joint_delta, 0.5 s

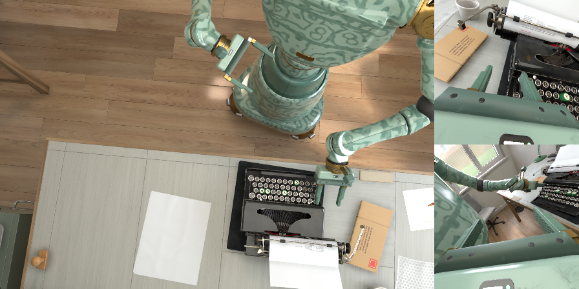R joints -14 30 3 138 -108 84 -66, 275 -112 282, 12 96 -26, 95 -19 -27, 110. L joints 28 36 -56 99 141 80 60, 529 253 90, 78 25 -57, 30 -95 1, 60. Torso joints 376. Base. Camera 709 -72 1384, -16 -7 -98, -38 92 0

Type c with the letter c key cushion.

L516471454558504504429500
